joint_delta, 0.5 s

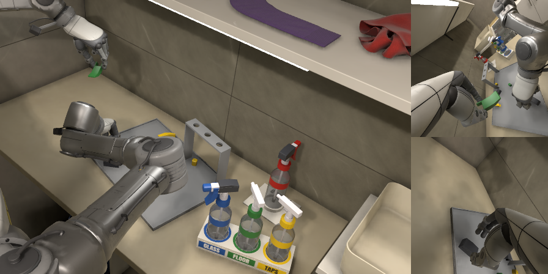R joints 89 -3 -94 86 42 -68 73, 529 306 67, 17 -18 -97, 71 70 0, 42, tips 14 22 134, 25 80 135, 7 80 135, -11 43 72. L joints 45 100 -41 100 -53 50 123, 566 404 316, 28 3 -96, -52 85 -12, 8, tips 16 -33 134, 17 -66 136, 7 -48 68, -11 -47 60. Torso joints 713. Base. Camera 29 -606 976, 55 55 -63, 76 -65 10

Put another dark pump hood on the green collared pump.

R488498491493489507501499t500500500m500500500r500500500 L500500500500500500501492t500477492i504522491m500501500r500500500 B500500500
